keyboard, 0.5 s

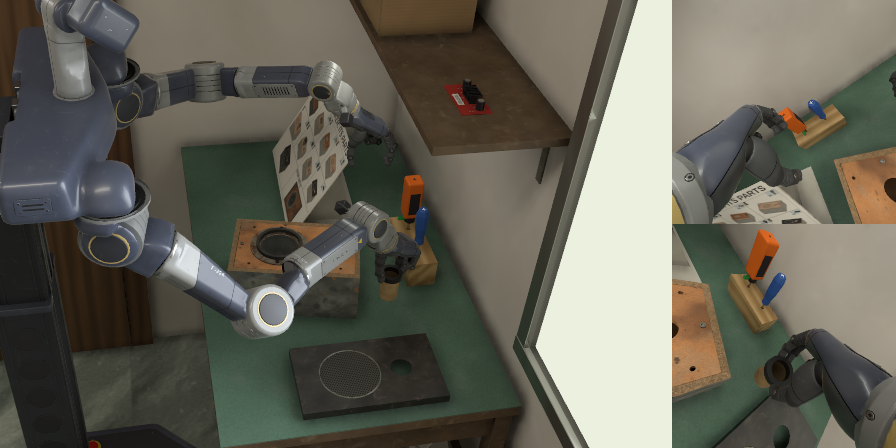R 196 1242 1402, -1 100 1, 74 0 67, 44, tips 15 18 124, 23 77 125, 6 76 125, -10 42 56, -22 42 51. L 144 1114 1647, 0 100 0, -98 0 -21, 70, tips 15 -4 124, 24 -89 125, 6 -89 125, -10 -40 66, -21 -39 60. Base. Camera 1415, 4 62 78, 100 -6 0

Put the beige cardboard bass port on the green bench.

R> f81 s1 x15
